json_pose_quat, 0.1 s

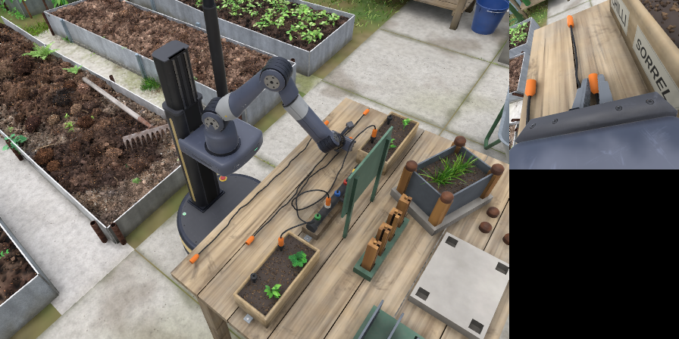R 509 323 15, 1 81 -59, 100 -1 0, 17. Base. Camera 1018 -818 1220, -45 48 -75, 77 63 -6
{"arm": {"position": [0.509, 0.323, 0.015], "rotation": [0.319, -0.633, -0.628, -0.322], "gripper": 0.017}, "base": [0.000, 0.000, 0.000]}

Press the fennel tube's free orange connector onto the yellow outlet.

{"arm": {"position": [0.511, 0.322, 0.036], "rotation": [0.314, -0.634, -0.628, -0.322], "gripper": 0.000}}
